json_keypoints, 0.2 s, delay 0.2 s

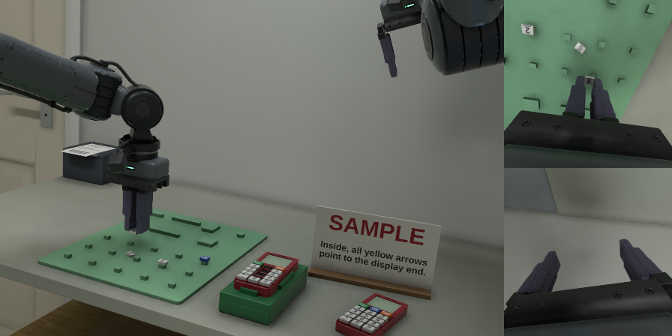R 595 -187 364, 30 -30 -91, -11 93 -34, 94. L 328 223 46, 1 0 -100, -1 100 0, 14. Base. Camera -502 -337 406, 90 38 -24, 40 -91 8
{"right": {"points": [559.1, -151.0, 472.6, 601.0, -239.9, 383.2, 588.9, -133.4, 344.4]}, "left": {"points": [327.2, 222.8, 166.4, 327.9, 239.7, 46.4, 328.1, 205.7, 46.4]}, "base": [0.0, 0.0, 0.000]}

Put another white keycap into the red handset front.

{"right": {"points": [559.0, -151.3, 472.6, 600.8, -240.3, 383.2, 588.7, -133.8, 344.3]}, "left": {"points": [302.8, 138.6, 187.4, 303.2, 152.6, 67.4, 303.4, 124.5, 67.4]}, "base": [0.1, -0.1, 0.000]}
